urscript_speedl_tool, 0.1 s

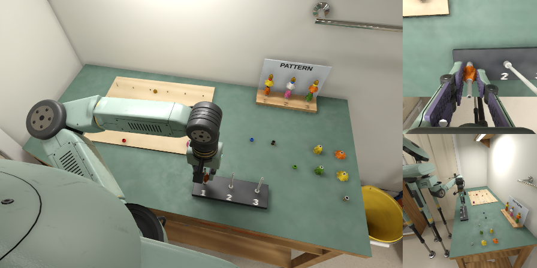R -3 654 315, 0 100 0, 97 0 -22, 21. Base. Camera 738, -2 82 57, 100 2 0

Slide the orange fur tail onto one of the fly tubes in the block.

speedl(in_tool([-0.001, -0.001, 0.065, 0.00, 0.00, 0.00]), a=5)
rq_move(255)
set_base([0.000, 0.000, 0.00])
